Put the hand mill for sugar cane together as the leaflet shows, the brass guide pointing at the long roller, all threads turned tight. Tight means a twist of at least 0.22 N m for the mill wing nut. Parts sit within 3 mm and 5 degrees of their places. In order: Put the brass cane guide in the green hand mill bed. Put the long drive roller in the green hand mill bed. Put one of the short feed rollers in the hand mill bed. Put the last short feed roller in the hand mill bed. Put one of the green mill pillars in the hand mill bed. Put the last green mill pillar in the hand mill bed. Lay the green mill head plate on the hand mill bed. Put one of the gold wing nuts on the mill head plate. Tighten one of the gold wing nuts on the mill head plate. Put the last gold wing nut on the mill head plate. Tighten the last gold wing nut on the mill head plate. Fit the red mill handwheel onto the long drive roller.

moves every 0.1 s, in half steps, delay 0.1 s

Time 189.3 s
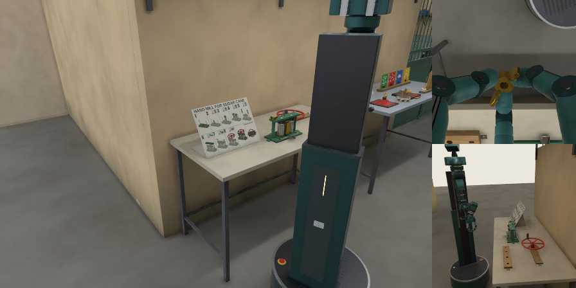C525 R691660656500600500400500491014t500485652i514508651m488507651e651619590

Rt502518490i487485490m504489496 B564504559
R497500499t502518490i487485490m504489496 B562504556
Rt502518490i487485490m504489496 B560504555
Rt502518490i487485490m504489496 B557504552
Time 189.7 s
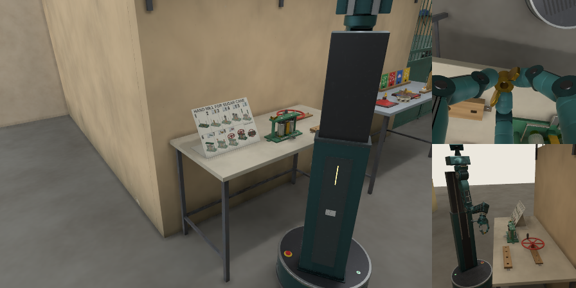C525 R686660689500600500404500472014t500485652i514508651m488507651e659619617

Rt502518490i487485490m504489496 B554503548
Rt502518490i487485490m504489496 B551503544
Rt502518490i487485490m504489496 B548502542
Rt502518490i487485490m504489496 B545502538
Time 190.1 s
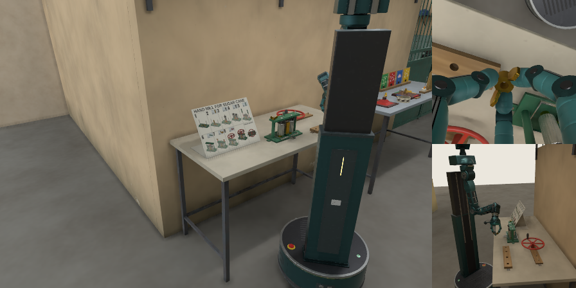C525 R676660716500600500410500457014t500485652i514508651m488507651e662619641

Rt502518490i487485490m504489496 B541502536
Rt502518490i487485490m504489496 B538501533
Rt502518490i487485490m504489496 B534501528
Rt502518490i487485490m504489496 B531501525
